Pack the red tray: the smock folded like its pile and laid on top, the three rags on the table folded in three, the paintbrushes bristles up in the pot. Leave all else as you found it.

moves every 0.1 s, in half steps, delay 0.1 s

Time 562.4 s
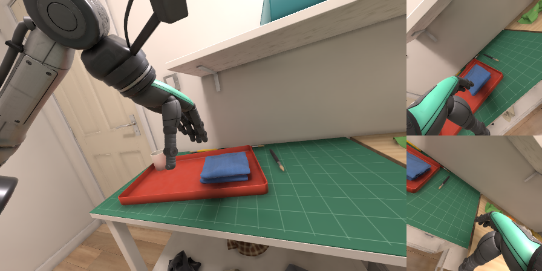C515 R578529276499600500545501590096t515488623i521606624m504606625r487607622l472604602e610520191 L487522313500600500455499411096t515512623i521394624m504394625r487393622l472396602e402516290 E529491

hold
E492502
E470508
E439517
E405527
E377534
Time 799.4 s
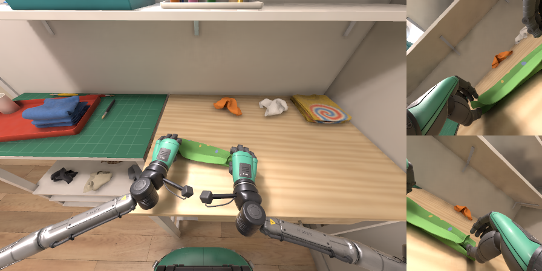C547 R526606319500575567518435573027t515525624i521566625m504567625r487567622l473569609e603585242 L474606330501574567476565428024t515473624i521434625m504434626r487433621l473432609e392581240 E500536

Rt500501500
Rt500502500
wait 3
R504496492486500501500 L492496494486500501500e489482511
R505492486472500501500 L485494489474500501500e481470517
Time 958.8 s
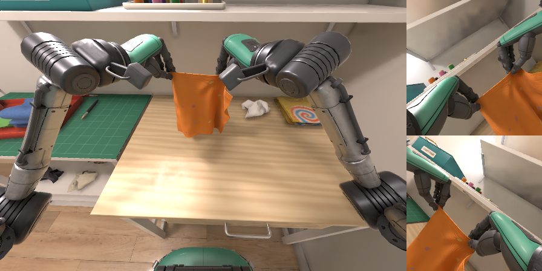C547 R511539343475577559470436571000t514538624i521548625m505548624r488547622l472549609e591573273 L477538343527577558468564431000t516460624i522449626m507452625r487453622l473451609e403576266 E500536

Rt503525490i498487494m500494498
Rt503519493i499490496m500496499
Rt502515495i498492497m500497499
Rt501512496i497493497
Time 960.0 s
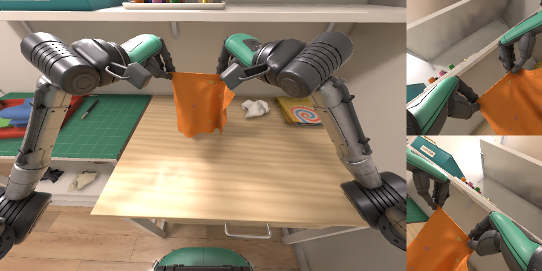C547 R512538343475577559471436571000t516536625i522550626m505548626r488547622l472549609e591573273 L477539343527577558468564431000t516460624i522449626m507452625r487453622l473451609e403575266 E500536

R518500499500504498500
R520498499
R518498499
R514498499500502500500
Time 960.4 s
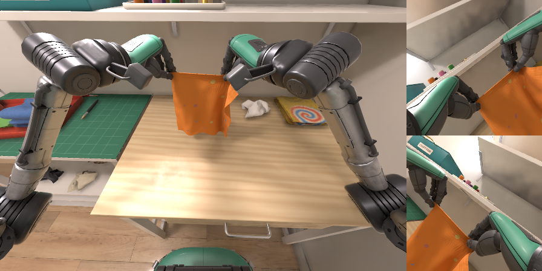C547 R515539343476577559472436572000t517536625i522550625m505547625r488547622l472549609e593573272 L477539343527577558468564431000t516460624i523449626m507452625r487453622l473451609e403576266 E500536

hold
hold
hold
hold
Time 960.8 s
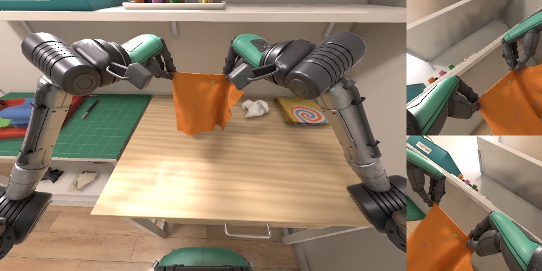C547 R516539343476577560473436572000t517536625i522550625m505547625r488547622l472549609e593573271 L477539343527577558468564431000t516460624i523449626m507452625r487453622l473451609e403576266 E500536

hold
hold
hold
hold
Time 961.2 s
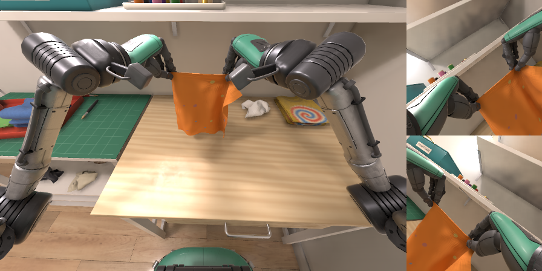C547 R516539343477577560473436572000t517536625i522550625m505547625r488547622l472549609e593573271 L477538343527577558468564431000t516460624i523449626m507452625r487453622l473451609e403576266 E500536

hold
hold
hold
hold
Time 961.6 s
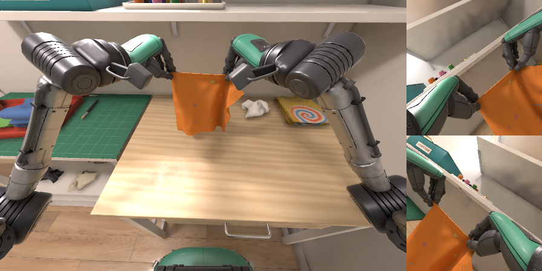C547 R516539343477577560473436572000t517536625i522550625m505547625r488547622l472549609e593573271 L477539343527577558468564431000t516460624i523449626m507452625r487453622l473451609e403576266 E500536

hold
hold
hold
hold
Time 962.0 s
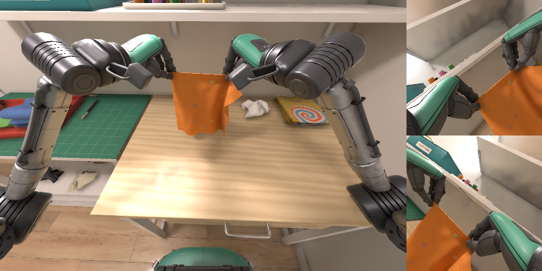C547 R516539343477577560473436572000t517536625i522550625m505547625r488547622l472549609e593573271 L477539343527577558468564431000t516460624i523449626m507452625r487453622l473451609e403576266 E500536

hold
hold
hold
hold
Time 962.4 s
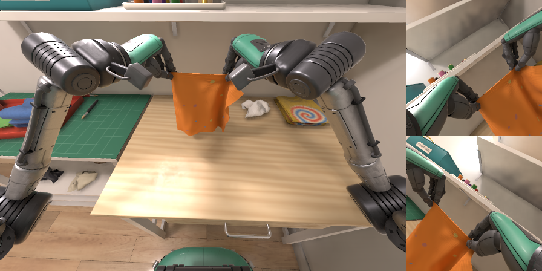C547 R516539343477577560473436572000t517536625i522550625m505547625r488547622l472549609e593573271 L477539343527577558468564431000t516460624i523449626m507452625r487453622l473451609e403576266 E500536

hold
hold
hold
hold
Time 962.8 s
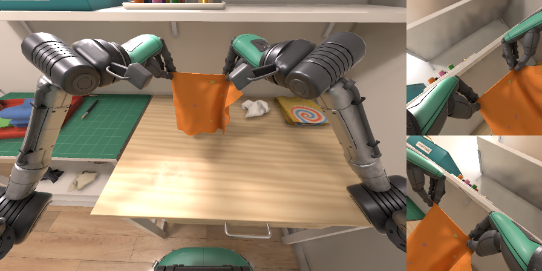C547 R516539343477577560473436572000t517536625i522550625m505547625r488547622l472549609e593573271 L477539343527577558468564431000t516460624i523449626m507452625r487453622l473451609e403576266 E500536

hold
hold
hold
hold
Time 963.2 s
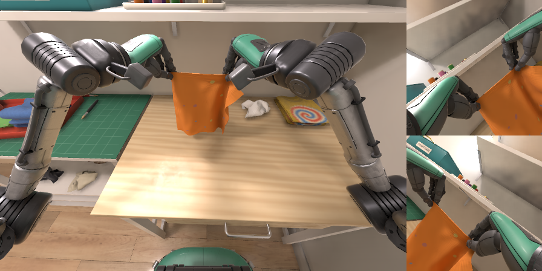C547 R516539343477577560473436572000t517536625i522550625m505547625r488547622l472549609e593573271 L477539343527577558468564431000t516460624i523449626m507452625r487453622l473451609e403576266 E500536

hold
hold
hold
hold
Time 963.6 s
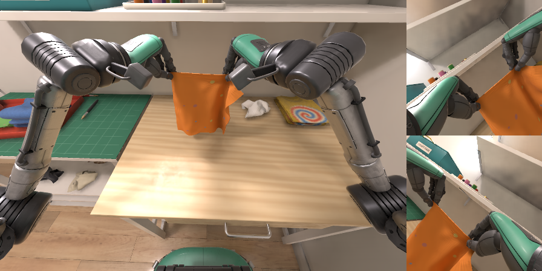C547 R516539343477577560473436572000t517536625i522550625m505547625r488547622l472549609e593573271 L477539343527577558468564431000t516460624i523449626m507452625r487453622l473451609e403576266 E500536

hold
hold
hold
hold
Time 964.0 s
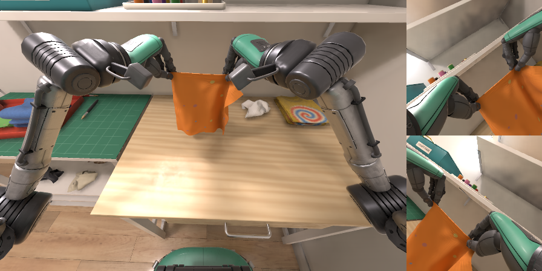C547 R516539343477577560473436572000t517536625i522550625m505547625r488547622l472549609e593573271 L477539343527577558468564431000t516460624i523449626m507452625r487453622l473451609e403576266 E500536

hold
hold
hold
hold
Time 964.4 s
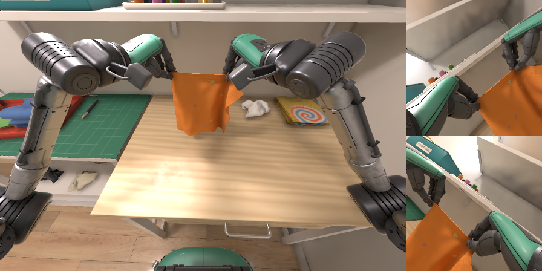C547 R516539343477577560473436572000t517536625i522550625m505547625r488547622l472549609e593573271 L477539343527577558468564431000t516460624i523449626m507452625r487453622l473451609e403576266 E500536

hold
hold
hold
hold
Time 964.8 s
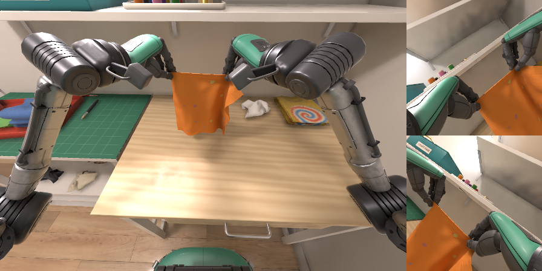C547 R516539343477577560473436572000t517536625i522550625m505547625r488547622l472549609e593573271 L477539343527577558468564431000t516460624i523449626m507452625r487453622l473451609e403576266 E500536

hold
hold
R508500500t498506498
R514500499502502500500m499500500
R518498499t498505499
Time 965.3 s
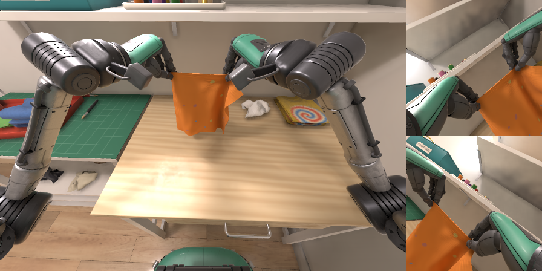C547 R516539343477577560473436572000t517536625i522550625m505547625r488547622l472549609e593573271 L477539343527577558468564431000t516460624i522449626m507452625r487453622l473451609e403576266 E500536

R518498499500502498500
R516498499500502498500
R516498499500504500500
R518498499
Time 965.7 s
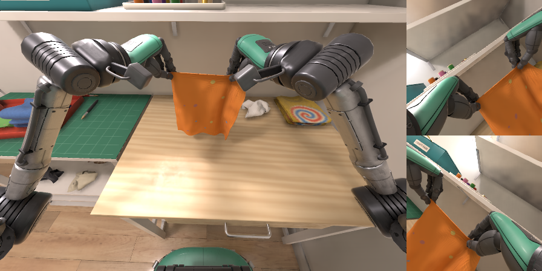C547 R519539343478576560474436572000t517535626i521549625m504547625r488547622l472549609e595573269 L477539343527577558468564431000t516460624i523449626m507452625r487453622l473451609e403576266 E500536

R518498499500502498500
R512500499500502498500
hold
Ri500498499
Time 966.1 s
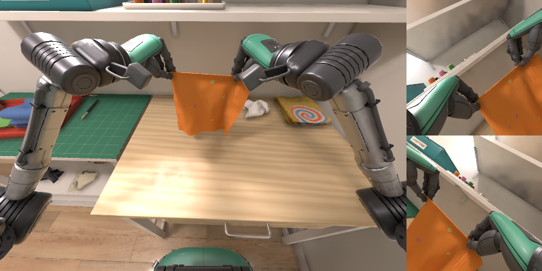C547 R522538343479577561475436572000t516535626i521548625m504547625r488547622l472549609e596573269 L477538343527577559468564431000t516460624i522449626m507452625r487453622l473451609e403576266 E500536

hold
hold
hold
hold
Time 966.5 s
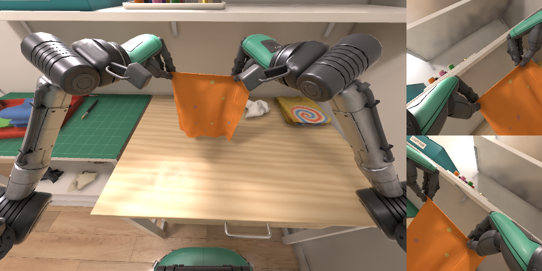C547 R522539343479577561475436572000t516535626i522548625m504547625r488547622l472549609e596573269 L477538343527577558468564431000t516460624i522449626m507452625r487453622l473451609e403576266 E500536

hold
hold
hold
hold
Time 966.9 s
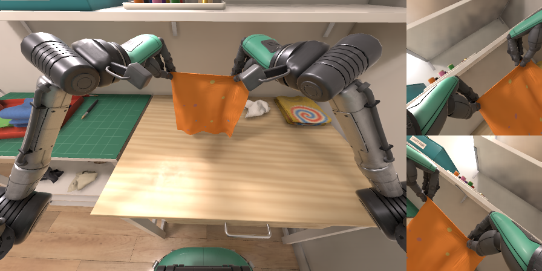C547 R522539343479577561475436572000t516535626i522548625m504547625r488547622l472549609e596573269 L477538343527577558468564431000t516460624i522449626m507452625r487453622l473451609e403576266 E500536

hold
hold
hold
hold
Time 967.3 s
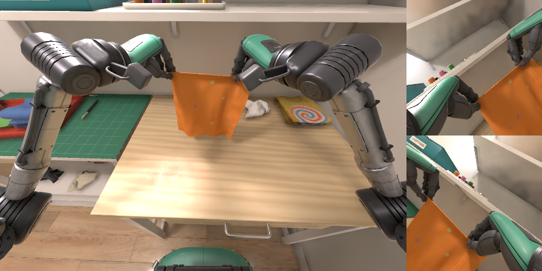C547 R522539343479577561475436572000t516535626i522548625m504547625r488547622l472549609e596573269 L477538343527577558468564431000t516460624i522449626m507452625r487453622l473451609e403576266 E500536

hold
hold
hold
hold
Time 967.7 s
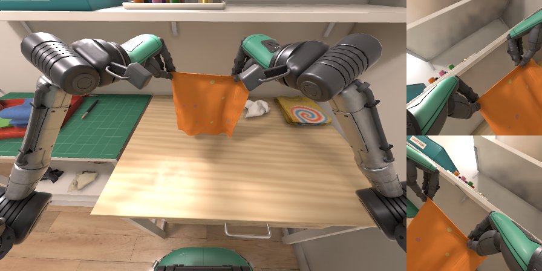C547 R522539343479577561475436572000t516535626i522548625m504547625r488547622l472549609e596573269 L477538343527577558468564431000t516460624i522449626m507452625r487453622l473451609e403576266 E500536

hold
hold
hold
hold
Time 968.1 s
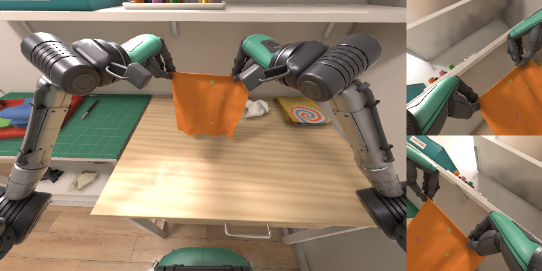C547 R522539343479577561475436572000t516535626i522548625m504547625r488547622l472549609e596573269 L477538343527577558468564431000t516460624i522449626m507452625r487453622l473451609e403576266 E500536

hold
hold
hold
hold
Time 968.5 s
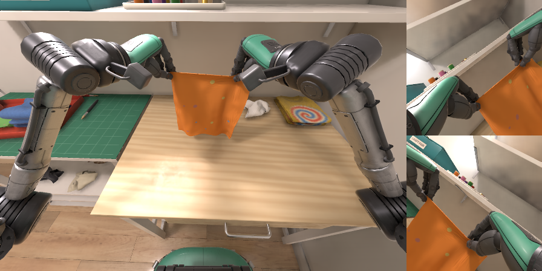C547 R522539343479577561475436572000t516535626i522548625m504547625r488547622l472549609e596573269 L477538343527577558468564431000t516460624i522449626m507452625r487453622l473451609e403576266 E500536

hold
hold
R510498501500502500500
R516498499500504500500
R518498499500504500500
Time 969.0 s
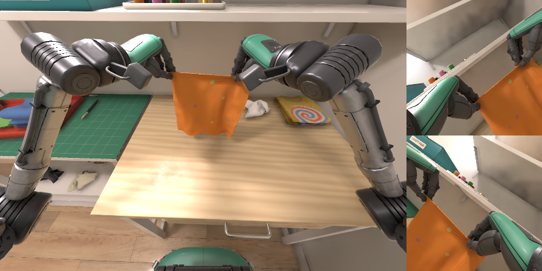C547 R522539343479577561476436573000t516535626i522548625m504547625r488547622l472549609e597573268 L477538343527577558468564431000t516460624i522449626m507452625r487453622l473451609e403576266 E500536

R520500499500504498500
R520500499500506498500
R520498499
hold
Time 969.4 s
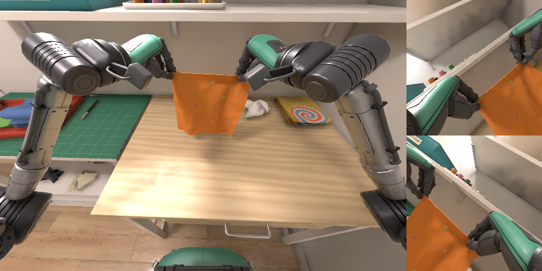C547 R525539343481577561478436574000t517534626i522549625m504547625r488547622l472549609e598573267 L477539343527577558468564431000t516460624i523449626m507452625r487453622l473451609e403576266 E500536

hold
hold
hold
Rt499512496i499495498m501498499
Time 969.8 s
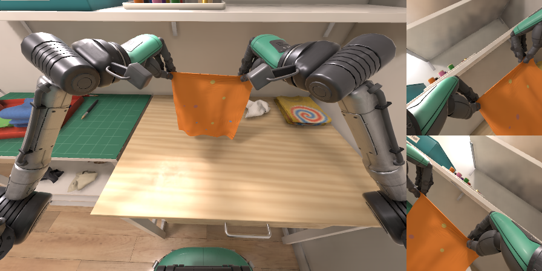C547 R526539343482577561478436574000t516535626i522548625m504547625r488547622l472549609e599573267 L477538343527577558468564431000t516460624i522449626m507452625r487453622l473451609e403576266 E500536

Rt501523492i498490496m501496498
Rt502532485i497484492m501493496
Rt503534484i497483492m501493496
hold
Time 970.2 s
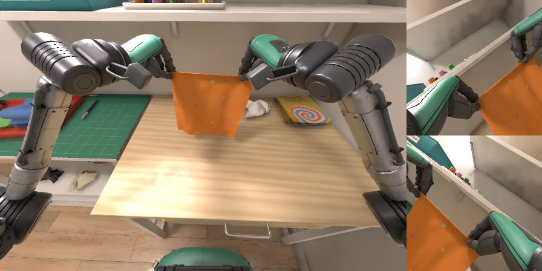C547 R526539343482577561478436574000t517537625i521548625m504547625r488547622l472549609e599573267 L477538343527577558468564431000t516460624i522449626m507452625r487453622l473451609e403576266 E500536

hold
hold
R502500498502504496500 L500500498502494502500
R500500496504508492500 L502500494504486506500
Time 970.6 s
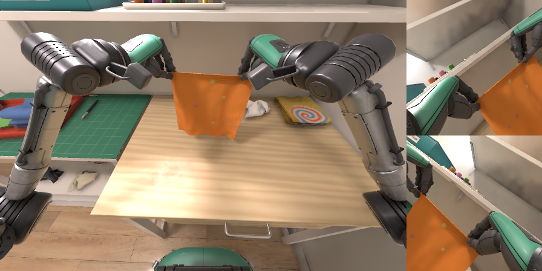C547 R526539343482577561478436574000t518539625i522548625m506547625r488547622l472549609e599573267 L477538343527577558468564431000t516460624i522449626m507452625r487453622l473451609e403576266 E500536

R498498494503508488500 L502498492504482508500
R496498492503508488500 L502498494504482508500
R496498492503508488500 L504500494505482510500
R496498494503508490500 L504500492505482510500
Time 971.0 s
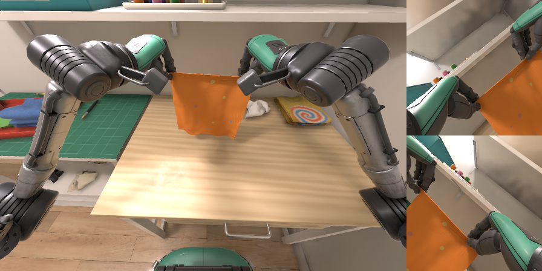C547 R526539342490576564478435573000t518539625i522548625m506547625r488547622l472549609e597572269 L477538342516576563472565429000t516460624i522449626m507453625r487453622l473451609e406576268 E500536

R496500494503508490500 L504500492504482508500
R496500494503506490500 L506500492504484508500
R496498496502504492500 L504500494502490506500
hold
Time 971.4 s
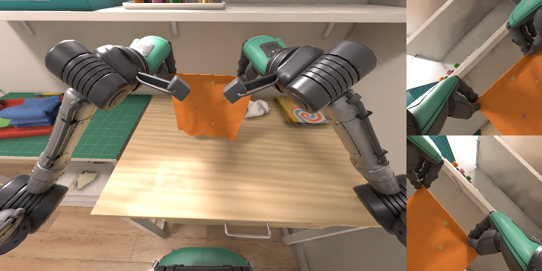C547 R526538340500574567477435572000t518539625i522548625m506546625r488547622l472549609e596572271 L477538341503574567477566428000t516459624i522449626m507453624r487453622l473451609e409575272 E500536

R500500498500500500500
L500498500
hold
hold
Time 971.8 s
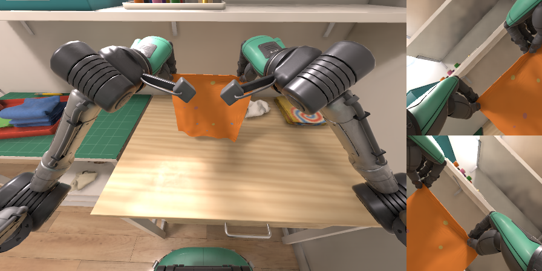C547 R525538340501574567477435572000t518539625i522548625m506546625r488547622l472549609e595571271 L477538341501574567478566428000t516459624i522449626m507453624r487453622l473451609e410575273 E500536

hold
hold
hold
R500498500
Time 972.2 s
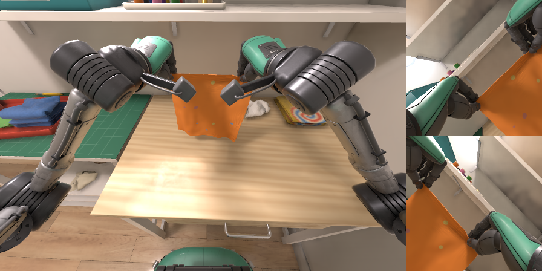C547 R526539340501574567477435572000t518539625i522548625m506546625r488547622l472549609e595571271 L477538341501574567478566428000t516459624i522449626m507453624r487453622l473451609e410575273 E500536

hold
hold
hold
B499506500
B497516499
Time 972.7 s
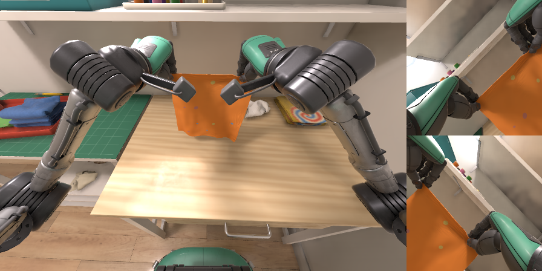C547 R525538340501574567477435572000t518539625i522548625m506546625r488547622l472549609e595571271 L477538341501574567478566428000t516459624i522449626m507453624r487453622l473451609e410575273 E500536

B495528498
B493538497
B491546497
B490550496
